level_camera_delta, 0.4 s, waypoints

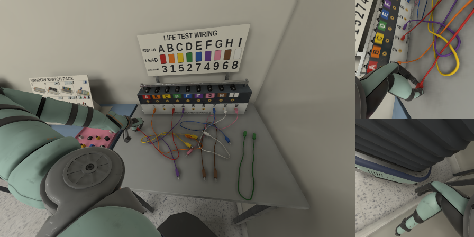R 220 964 -293, 19 88 -44, -23 47 85, 81, tips 13 -10 103, 18 89 104, 3 90 105. L -269 474 442, -30 92 25, -65 0 -76, 2, tips 13 -28 104, 13 -48 105, 5 -37 55. Base. Head 41 37. Camera 1347, -7 68 73, 100 10 0

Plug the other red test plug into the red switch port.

R500500500t500500500i500500500m500500500 L509460514500520500498t501492498i501508497m500500498 B500500500
